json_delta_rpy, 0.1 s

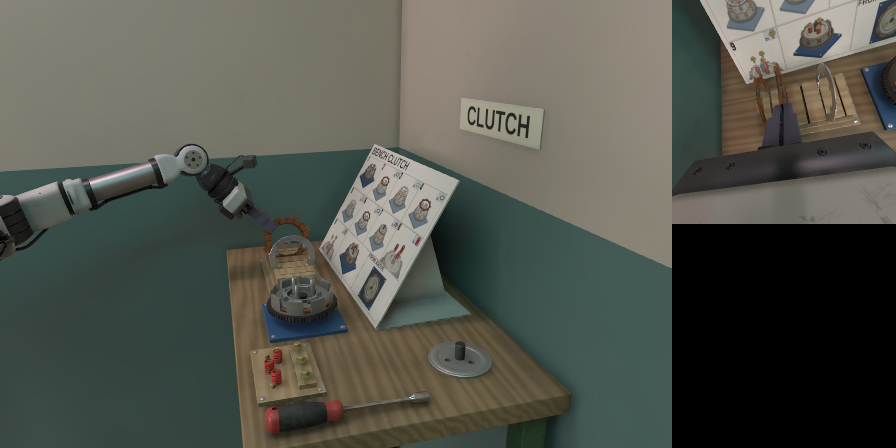R 827 294 113, 66 -25 -71, -36 -93 0, 2. Base. Camera 345 -682 464, 53 79 -31, 82 -57 -2

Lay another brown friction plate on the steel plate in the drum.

{"arm": {"position": {"x": -1.7, "y": -3.3, "z": 22.5}, "rotation": {"roll": -1.0, "pitch": 0.5, "yaw": 0.5}, "grip": 0.00}}
